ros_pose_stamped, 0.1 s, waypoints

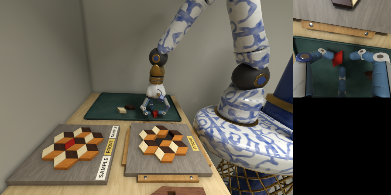R 398 -68 23, 0 0 -100, 93 -36 1, 43, tips 0 -30 133, 25 15 132, -25 15 133. Base. Camera 462 467 338, -5 -91 -41, -100 3 5
pose: {position: {x: 0.3979, y: -0.0678, z: 0.0227}, orientation: {x: 0.825, y: 0.565, z: 0.001, w: 0.003}}
gripper: {position: 0.0426}
thumb: {thumb_x: 0.0000, thumb_y: -0.0299, thumb_z: 0.1328}
index: {index_x: 0.0248, index_y: 0.0146, index_z: 0.1322}
middle: {middle_x: -0.0251, middle_y: 0.0150, middle_z: 0.1330}
base: {forward: 0.0000, left: 0.0000, turn_left: 0.000}

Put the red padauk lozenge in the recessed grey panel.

pose: {position: {x: 0.3977, y: -0.0679, z: 0.0144}, orientation: {x: 0.825, y: 0.565, z: 0.001, w: 0.004}}
gripper: {position: 0.0427}
thumb: {thumb_x: 0.0000, thumb_y: -0.0298, thumb_z: 0.1328}
index: {index_x: 0.0247, index_y: 0.0143, index_z: 0.1323}
middle: {middle_x: -0.0249, middle_y: 0.0148, middle_z: 0.1329}
base: {forward: 0.0004, left: 0.0007, turn_left: -0.001}
